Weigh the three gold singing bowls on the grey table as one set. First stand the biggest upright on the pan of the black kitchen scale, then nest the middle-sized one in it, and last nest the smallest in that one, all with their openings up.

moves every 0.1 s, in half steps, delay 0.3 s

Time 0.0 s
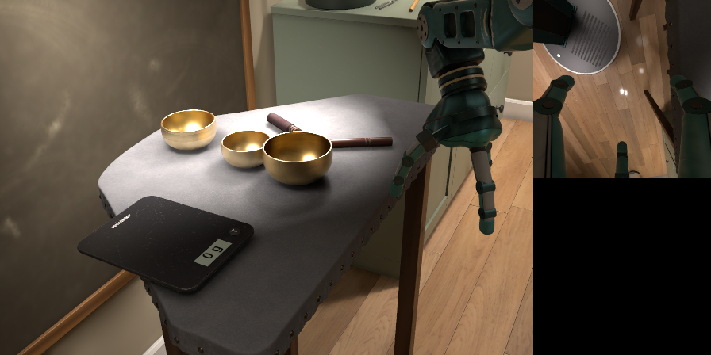C530 R567619436500600500476500597148t500416653i573542653m427542653e573535393

hold
R495498505502506500500t500506500i495497500m505497500
R489494512504514501500t500512500i490494500m510494500
R481492521506522501500t500511500i490494500m510494500
R476488530505530503500t500509500i491495500m509495500
R470486535505536505500t500506500i491495500m509495500
R468486536503538505500t500505500i491495500m509495500
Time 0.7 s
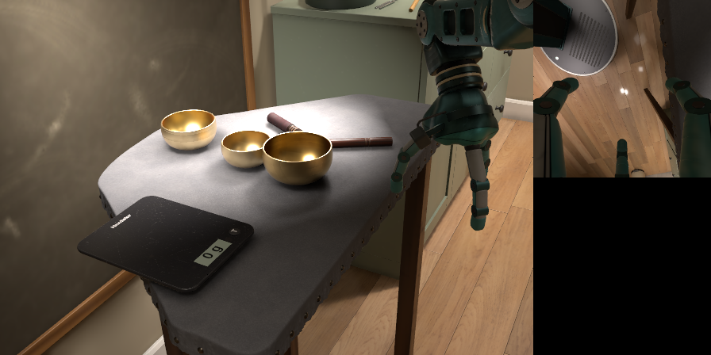C530 R564618439500600503487497599128t500428653i562536653m438536653e573535394

R468486536501538506500t500505500i491495500m509495500
R468486538500538508500t500507500i491495500m509495500
R470486537500538508500t500508500i491495500m509495500
R470486535498540508500t500508500i490494500m510494500
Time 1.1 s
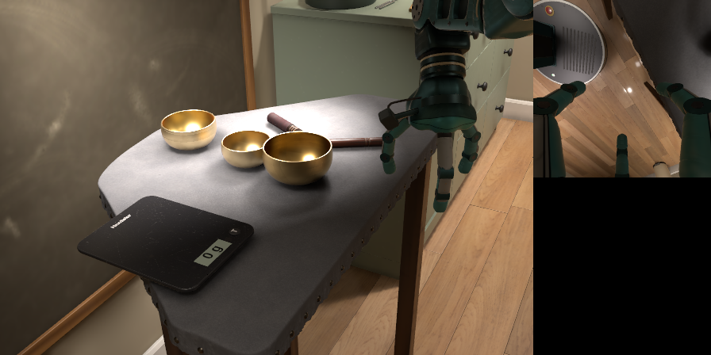C530 R558616446498600505512495599109t500434653i553531653m447531653e572533399

R468484538496540507500t500508500i490494500m510494500
R468484536494538507500t500508500i490494500m510494500
R468484538494538507500t500508500i490494500m510494500
R468486538494538509500t500509500i489494500m511494500
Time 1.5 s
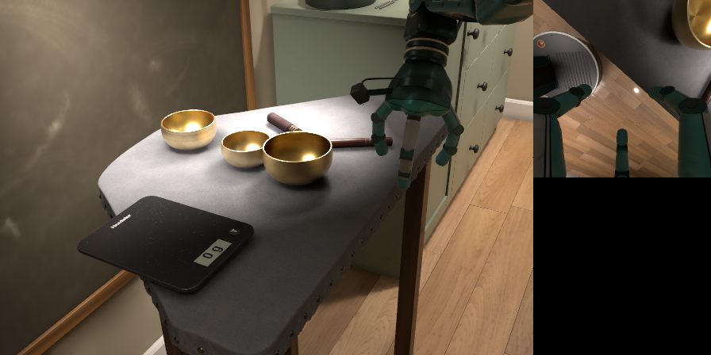C530 R551613453494600505540498592086t500444653i542524653m458524653e571531406

R468486536494538509500t500512500i489494500m511494500
R470486537493538507500t500512500i489493500m511493500
R470486537493538505500t500513500i489494500m511494500
R468486536493536507500t500513499i494497499m506497499
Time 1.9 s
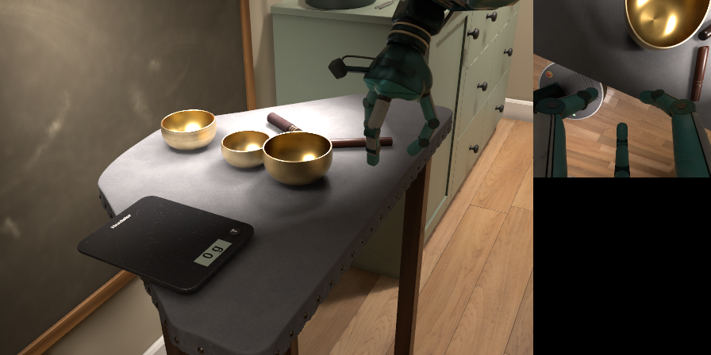C530 R544609461490599503564504577059t500455653i530517653m470517653e570528413

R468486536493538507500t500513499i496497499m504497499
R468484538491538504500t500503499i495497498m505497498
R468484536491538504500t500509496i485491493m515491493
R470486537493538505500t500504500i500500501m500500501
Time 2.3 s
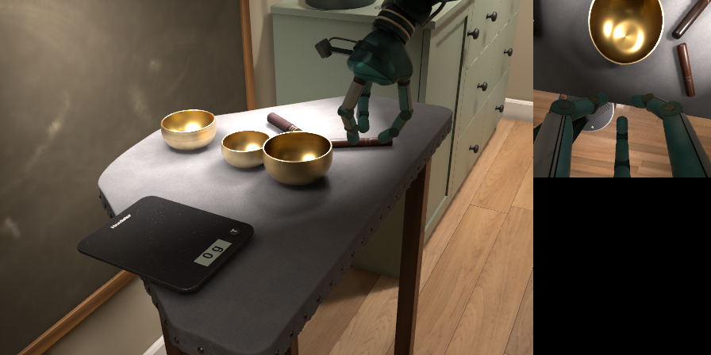C530 R538607469487599500582511556034t500472652i520512652m480512652e569524420

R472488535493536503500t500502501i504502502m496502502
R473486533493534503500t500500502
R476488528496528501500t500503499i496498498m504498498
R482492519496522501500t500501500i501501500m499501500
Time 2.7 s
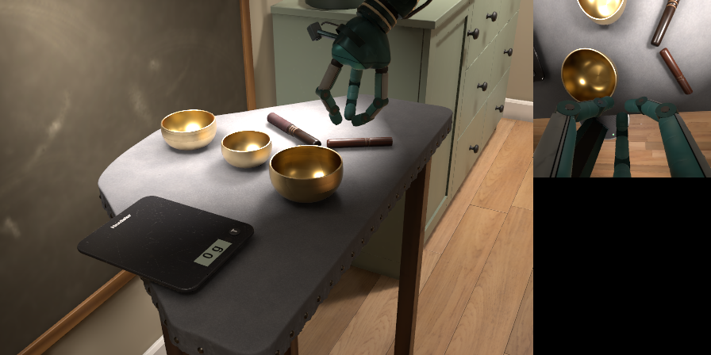C530 R531604477484599498594516531023t500477651i516509651m484509651e567519425

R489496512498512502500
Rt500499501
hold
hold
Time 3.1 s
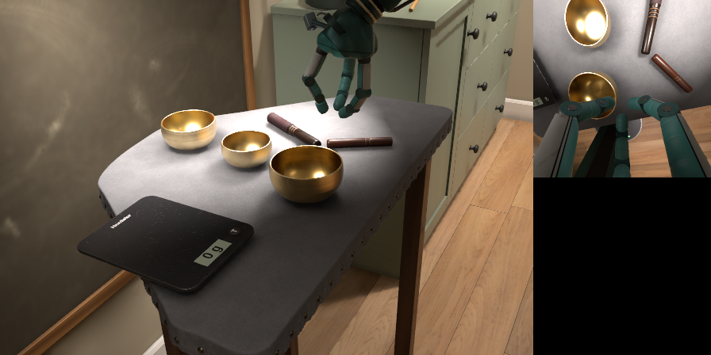C530 R527602481483598497597518514024t500478652i517510652m483510652e566517428

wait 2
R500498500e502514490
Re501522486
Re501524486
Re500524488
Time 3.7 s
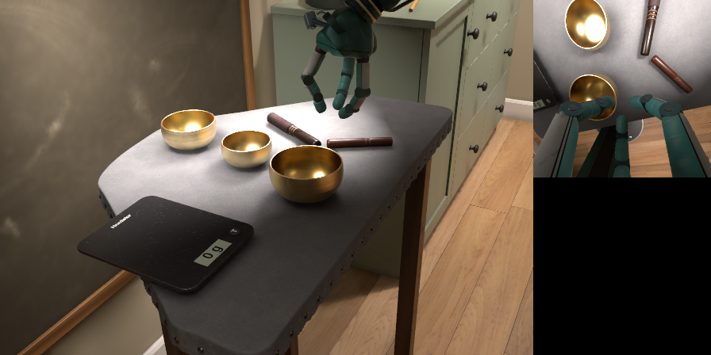C530 R527602481482598497597518515027t500478652i519511652m481511652e566518428

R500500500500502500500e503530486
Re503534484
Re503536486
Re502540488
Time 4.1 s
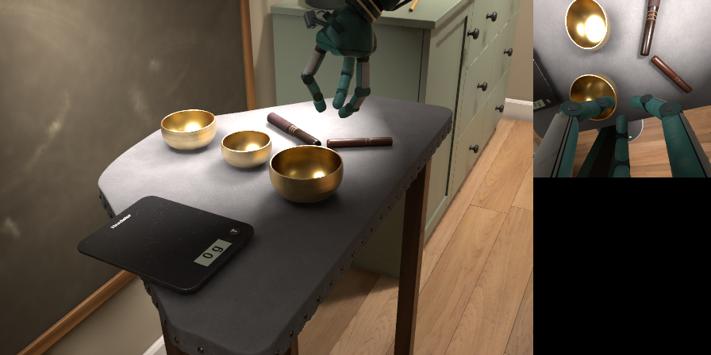C530 R527601481482598497597518514027t500478652i519511652m481511652e566524425

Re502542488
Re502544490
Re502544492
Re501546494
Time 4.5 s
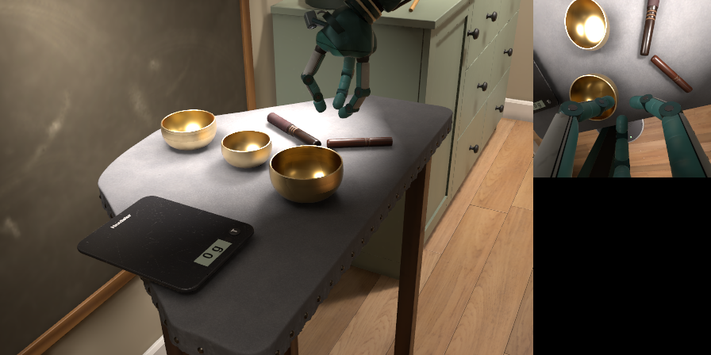C530 R527602481483598497597518514027t500478652i519511652m481511652e567532422

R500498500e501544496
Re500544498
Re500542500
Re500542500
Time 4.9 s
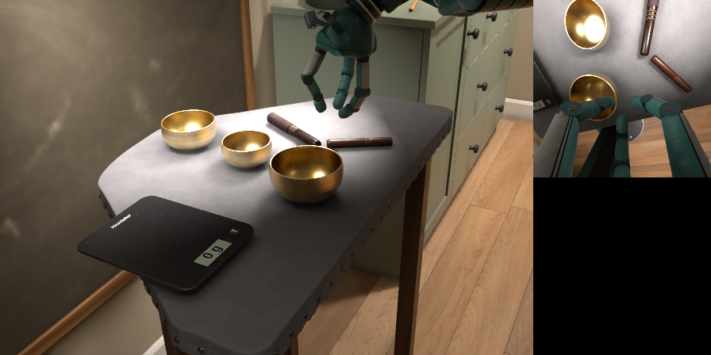C530 R527602481483598497597518514027t500478652i519511652m481511652e567541420

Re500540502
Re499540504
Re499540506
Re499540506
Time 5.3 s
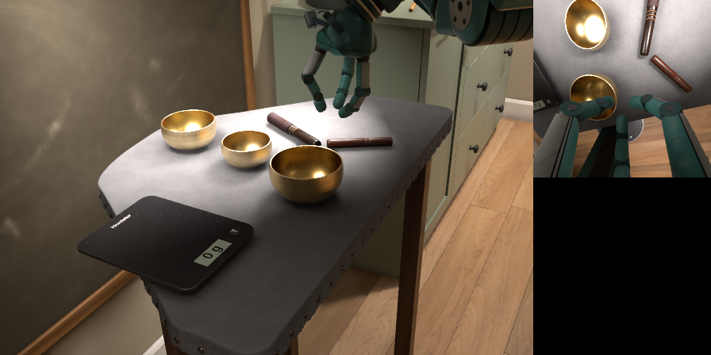C530 R527601481482598498597518514027t500478652i519511652m481511652e567550420

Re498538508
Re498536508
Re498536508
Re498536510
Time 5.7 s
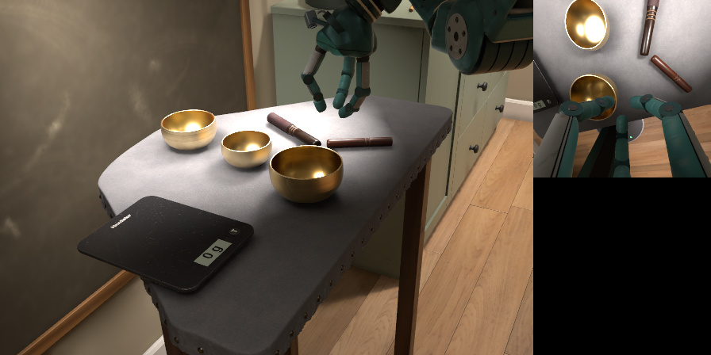C530 R527601481482598498597518514027t500478652i519511652m481511652e567559421

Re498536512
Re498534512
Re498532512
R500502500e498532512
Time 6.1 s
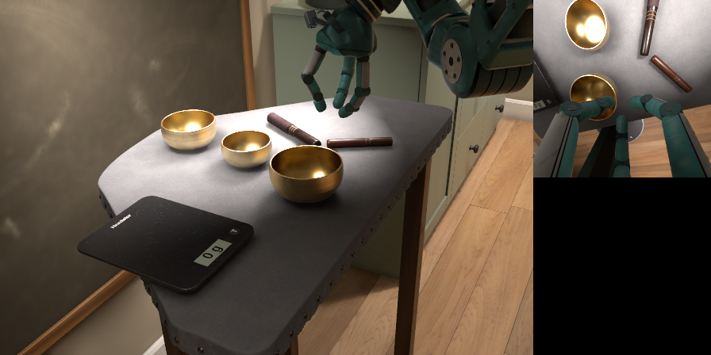C530 R527601481482598497597518514027t500478652i519511652m481511652e567567423

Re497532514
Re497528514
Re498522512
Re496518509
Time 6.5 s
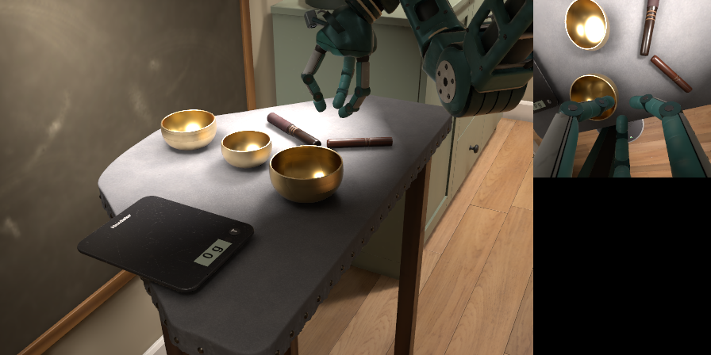C530 R527602481482598497597518514027t500478652i519511652m481511652e566574425

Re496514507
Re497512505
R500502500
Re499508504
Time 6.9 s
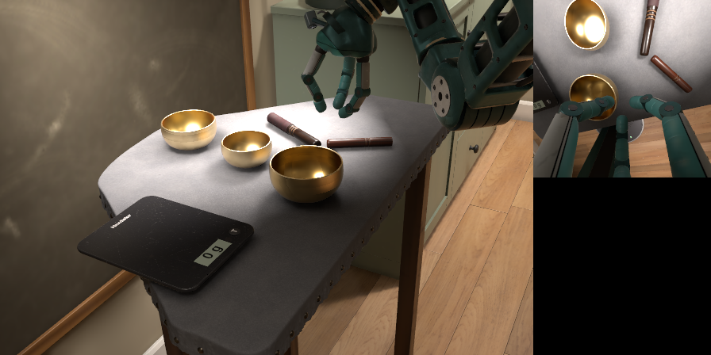C530 R527601481482598497597518514027t500478652i519511652m481511652e566578427

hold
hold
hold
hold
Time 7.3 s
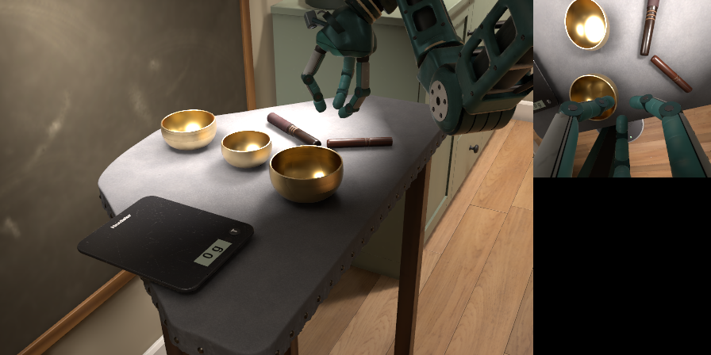C530 R527602481482598497597518514027t500478652i519511652m481511652e566579428

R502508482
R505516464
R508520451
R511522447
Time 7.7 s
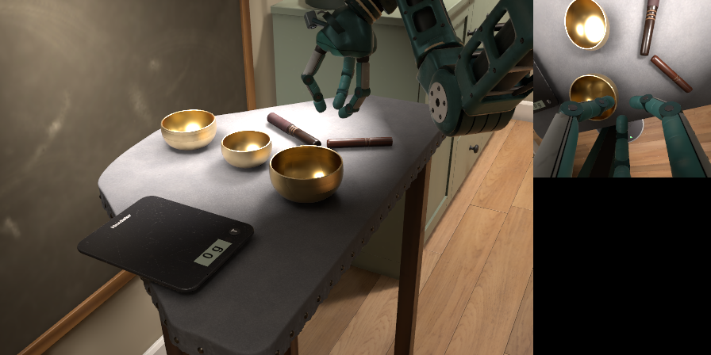C530 R528603479482598497597518514027t500478652i519511652m481511652e566580427

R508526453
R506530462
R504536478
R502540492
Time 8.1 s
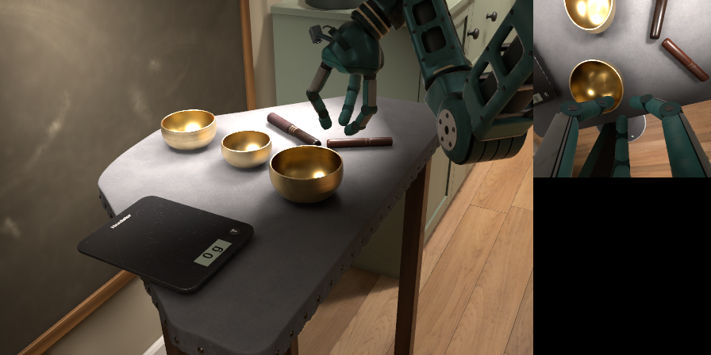C530 R529607470482598498597518514027t500478652i519511652m481511652e567587418

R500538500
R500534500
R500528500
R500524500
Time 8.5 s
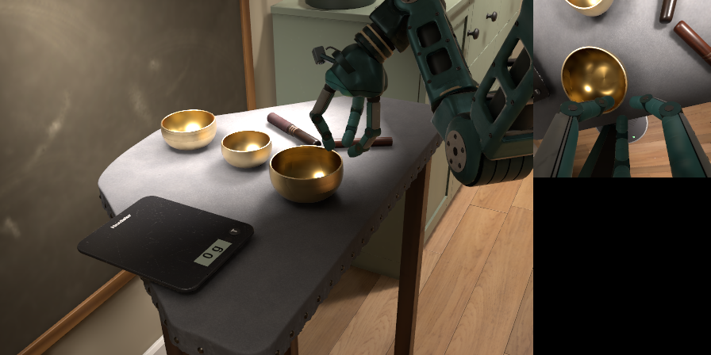C530 R530614467482598497597518514027t500478652i519511652m481511652e568590413

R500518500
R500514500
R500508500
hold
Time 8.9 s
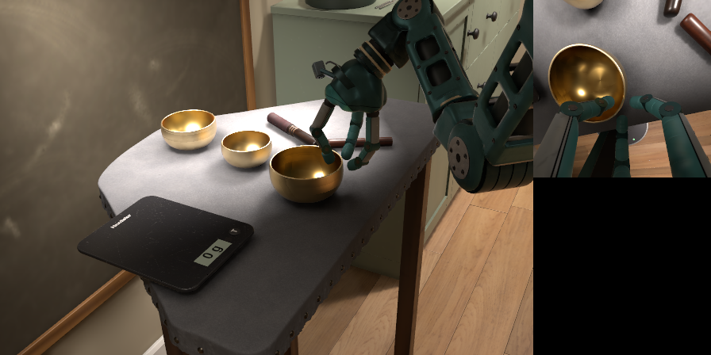C530 R530620467482598497597518514027t500478652i519511652m481511652e569591411

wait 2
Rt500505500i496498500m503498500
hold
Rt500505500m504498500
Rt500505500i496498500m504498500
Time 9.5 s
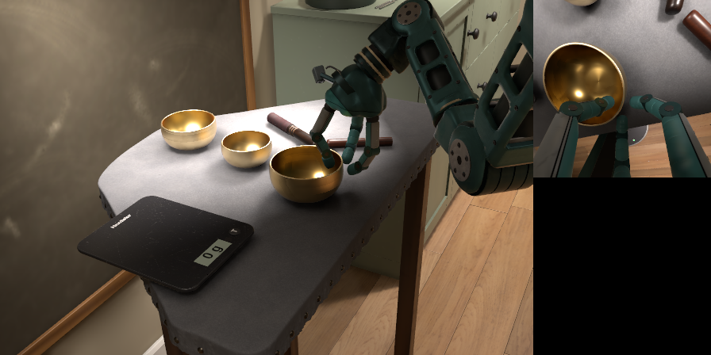C530 R530621467482598497597518514026t500479652i518511652m482511652e569591411

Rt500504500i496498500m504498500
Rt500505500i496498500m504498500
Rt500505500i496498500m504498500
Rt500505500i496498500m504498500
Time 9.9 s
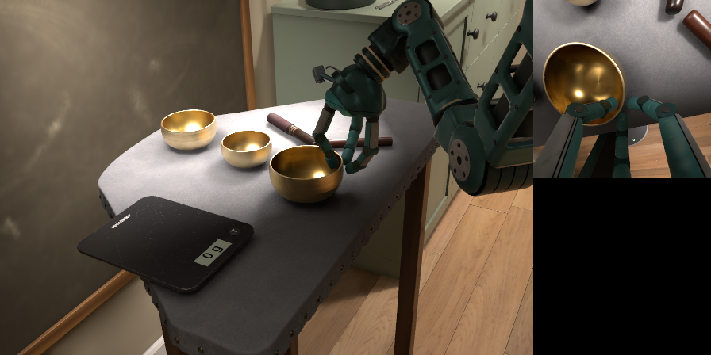C530 R530621467482598497597518514014t500486652i514508652m486508652e569591411

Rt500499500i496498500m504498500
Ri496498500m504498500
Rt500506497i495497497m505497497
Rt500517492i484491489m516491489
